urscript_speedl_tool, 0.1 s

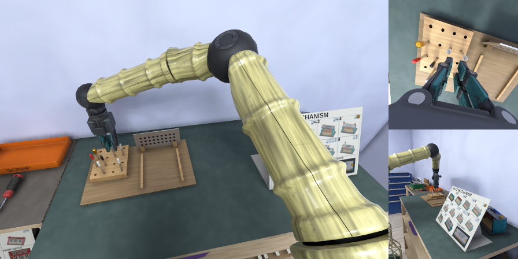R -346 554 545, 1 100 0, 98 -1 19, 15. Base. Head -5 41. Camera 693, 0 65 76, 100 0 0

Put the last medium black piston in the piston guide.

speedl(in_tool([-0.012, -0.144, 0.003, 0.00, 0.02, -0.03]), a=5)
rq_move(221)
set_base([0.000, 0.000, 0.00])
set_head([0.00, 0.00])
